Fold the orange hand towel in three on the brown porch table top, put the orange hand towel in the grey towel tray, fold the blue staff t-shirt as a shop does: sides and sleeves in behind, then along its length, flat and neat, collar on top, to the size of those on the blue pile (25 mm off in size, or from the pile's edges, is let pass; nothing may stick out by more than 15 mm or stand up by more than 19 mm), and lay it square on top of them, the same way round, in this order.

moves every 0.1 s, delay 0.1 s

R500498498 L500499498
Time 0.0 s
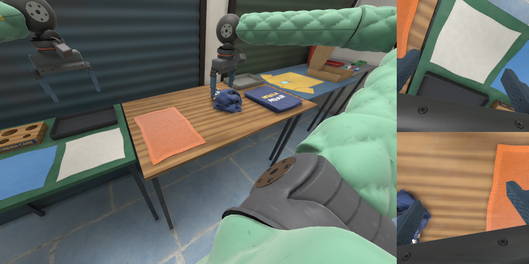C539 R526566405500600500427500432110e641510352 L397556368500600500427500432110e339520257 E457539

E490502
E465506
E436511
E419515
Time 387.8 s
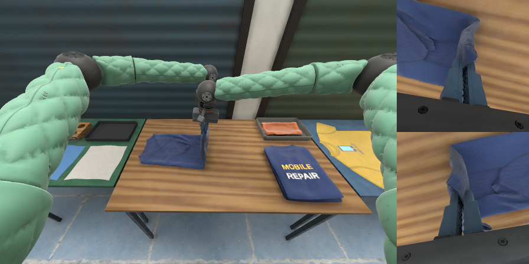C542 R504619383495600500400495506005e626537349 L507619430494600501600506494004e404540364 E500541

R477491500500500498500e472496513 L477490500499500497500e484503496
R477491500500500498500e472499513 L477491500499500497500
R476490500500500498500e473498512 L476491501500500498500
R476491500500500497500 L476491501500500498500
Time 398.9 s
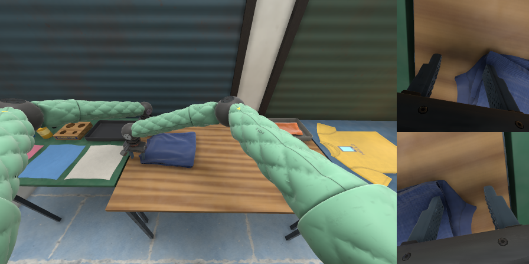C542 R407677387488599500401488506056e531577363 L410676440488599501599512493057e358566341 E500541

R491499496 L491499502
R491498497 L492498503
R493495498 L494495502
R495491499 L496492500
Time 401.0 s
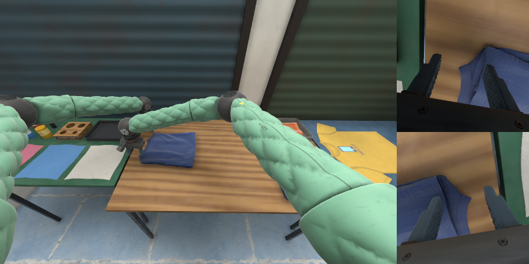C542 R408667387488599500401488506056e533572365 L411668440488599501599512493057e356563340 E500541

hold
hold
R508506499500500493500 L508506497499500493500e506512504
R515513499499500486500 L515513496499500486500
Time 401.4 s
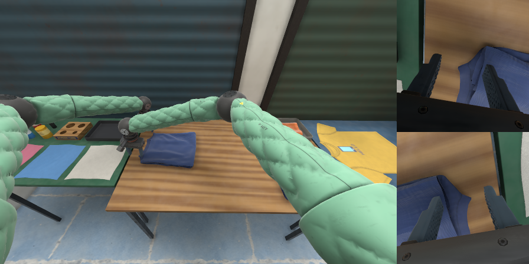C542 R409669387492600500400492506056e531571364 L412668440492600500599508493057e355563339 E500541

R517516499499500484500 L516517496499500483500
R516515499499500485500 L515515496500500484500
R510514498500500490500 L510514498500500490500
R505512499 L505512499
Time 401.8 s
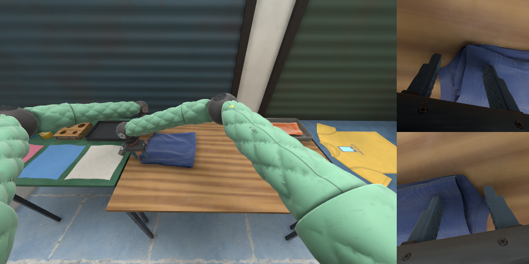C542 R415676387512599499401512506056e525573362 L418676439512599499599488493057e354571337 E500541

R503508499 L503508498
R502503500 L502504499
R500501499 L500501499
R500502499 L500501499
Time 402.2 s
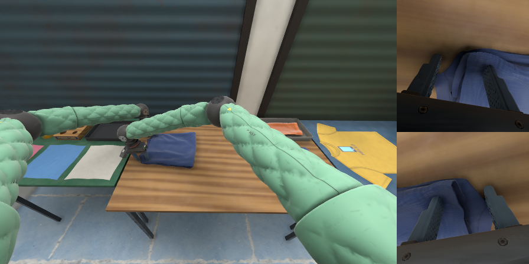C542 R415679387514599499401514506056e523575362 L418679439513599499599487493057e354574337 E500541

R500501499
hold
L501499499
hold
hold
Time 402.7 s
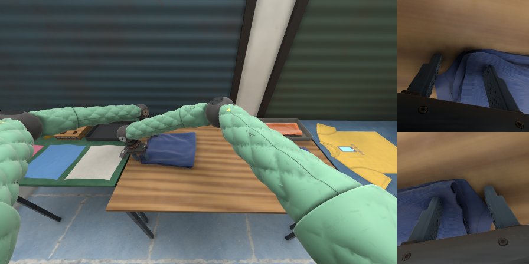C542 R415680387514599499401514506056e522576362 L418680439514599499599486493057e354574337 E500541

hold
R501500499500500500500 L501499498
R502500499500500499493e490505496 L501500498500500500492
R503500499500500498500 L502500499500500499500
R504500499500500497486 L504499499500500498486
R505500499500500497500 L505499499500500498500
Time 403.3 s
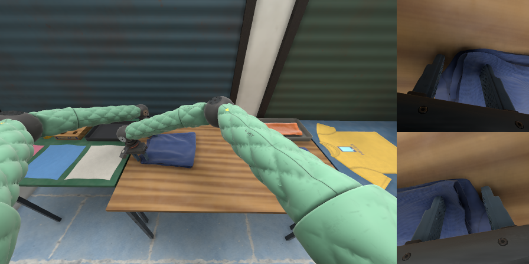C542 R416680387516599499401516506042e521575361 L419680439515599499599485493043e354575337 E500541

R506500498500500497490 L505499499500500497490e507506505
R507500498499500495490 L506499499500500496490
R506499499499500495494 L505499499500500496494
R505500499500500497500 L505499498500500496500
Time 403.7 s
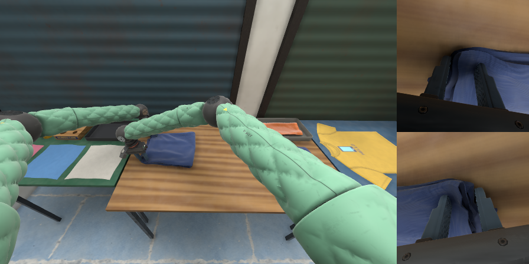C542 R417679387522597498403522506033e519575361 L421680439521598499598479493033e354575337 E500541

R506500499500500498490 L505499498500500497490
R506499499500500499491 L506499499500500498490
R506498499500500500490 L506499499500500499490
R505499498 L505499498
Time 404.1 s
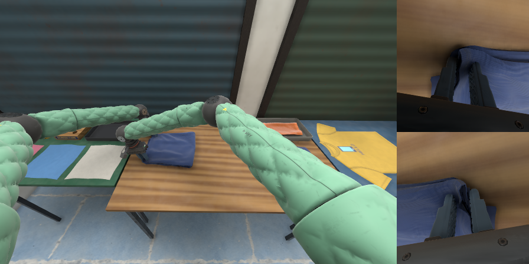C542 R419679387524597498403524506015e519574361 L422679439524597498597476493014e353576336 E500541

R505500498500500500494 L505499498500500500495
R504499499 L505499499
R504500499 L504499499
R504500498 L503499499
